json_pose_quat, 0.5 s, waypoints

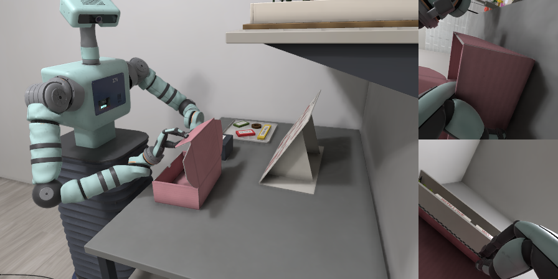R 463 -112 207, 98 21 7, -7 -1 100, 0, tips 13 33 104, 18 43 106, 5 46 104. L 466 36 23, 50 2 -86, -5 100 0, 26, tips 13 -20 105, 18 -59 106, 4 -59 106. Base. Camera 882 -917 578, -35 85 -39, 93 37 -3
{"right": {"position": [0.463, -0.112, 0.207], "rotation": [0.462, 0.427, 0.531, 0.568], "gripper": 0.000, "thumb": [0.013, 0.033, 0.104], "index": [0.018, 0.043, 0.106], "middle": [0.005, 0.046, 0.104]}, "left": {"position": [0.466, 0.036, 0.023], "rotation": [0.261, -0.023, 0.965, 0.005], "gripper": 0.026, "thumb": [0.013, -0.020, 0.105], "index": [0.018, -0.059, 0.106], "middle": [0.004, -0.059, 0.106]}, "base": [0.000, 0.000, 0.000]}

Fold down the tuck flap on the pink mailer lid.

{"right": {"position": [0.467, -0.112, 0.198], "rotation": [0.451, 0.435, 0.542, 0.560], "gripper": 0.002, "thumb": [0.013, 0.031, 0.104], "index": [0.018, 0.046, 0.106], "middle": [0.005, 0.048, 0.105]}, "left": {"position": [0.468, 0.037, 0.019], "rotation": [0.267, -0.022, 0.963, 0.005]}}
